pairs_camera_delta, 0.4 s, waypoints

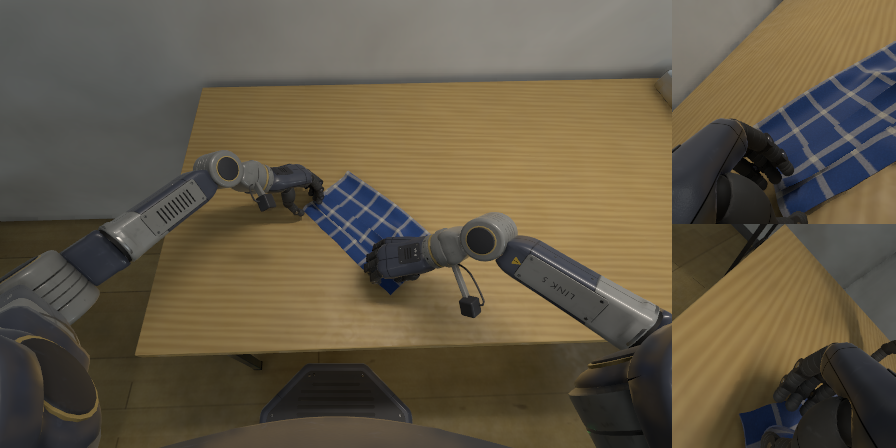R 109 111 681, -5 40 92, -100 -3 -4, 28, tips 15 25 124, 21 69 125, 4 68 125, -12 69 121, -28 71 109. L -63 -44 768, 26 55 79, -76 62 -19, 34, tips 15 -22 124, 21 -71 126, 4 -72 125, -12 -72 122, -28 -74 109. Base. Head 0 60. Camera 1478, 0 -50 -87

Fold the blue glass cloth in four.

R: position x=-13 y=+6 z=-14 grip=-1 thumb thumb_x=+0 thumb_y=+0 thumb_z=+0 index index_x=+0 index_y=+0 index_z=+0 middle middle_x=+0 middle_y=+0 middle_z=+0 ring ring_x=+0 ring_y=+0 ring_z=+0 little little_x=+0 little_y=+0 little_z=+0 | L: position x=-18 y=+11 z=-15 rotation rx=-0.2 ry=+0.0 rz=+0.1 grip=-1 thumb thumb_x=+0 thumb_y=+0 thumb_z=+0 index index_x=+0 index_y=+0 index_z=+0 middle middle_x=+0 middle_y=+0 middle_z=+0 ring ring_x=-1 ring_y=+1 ring_z=+0 little little_x=+0 little_y=+0 little_z=+0 | base forward=+0 left=+0 turn_left=+0.0 | head pan=-0.1 tilt=+0.0
